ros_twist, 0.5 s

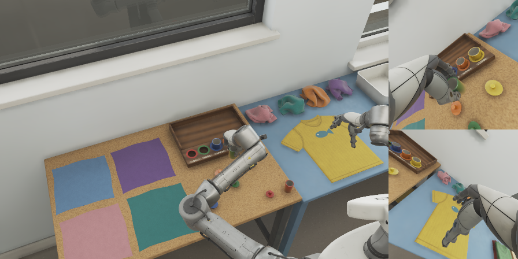R 549 -331 207, 0 0 -100, 100 0 0, 104, tips 9 -10 133, 25 112 135, 7 113 135, -11 113 131. L 719 92 120, -1 1 -100, -100 0 1, 32, tips 14 -26 134, 26 -74 135, 7 -74 135, -11 -47 60. Base. Camera -161 619 1338, 64 -25 -73, -38 -93 -2

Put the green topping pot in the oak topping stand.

right_twist: {linear: {x: 0.000, y: 0.000, z: 0.000}, angular: {x: 0.00, y: 0.00, z: 0.00}}
right_gripper: {position: 0.104}
right_thumb: {thumb_x: 0.000, thumb_y: 0.000, thumb_z: 0.000}
right_index: {index_x: 0.000, index_y: 0.000, index_z: 0.000}
right_middle: {middle_x: 0.000, middle_y: 0.000, middle_z: 0.000}
right_ring: {ring_x: 0.000, ring_y: 0.000, ring_z: 0.000}
left_twist: {linear: {x: 0.154, y: 0.115, z: 0.001}, angular: {x: -0.01, y: -0.01, z: 0.00}}
left_gripper: {position: 0.018}
left_thumb: {thumb_x: 0.000, thumb_y: 0.000, thumb_z: 0.000}
left_index: {index_x: 0.000, index_y: 0.000, index_z: 0.000}
left_middle: {middle_x: 0.000, middle_y: 0.000, middle_z: 0.000}
left_ring: {ring_x: 0.000, ring_y: 0.000, ring_z: 0.000}
cmd_vel: {linear: {x: 0.000, y: 0.000}, angular: {z: 0.000}}
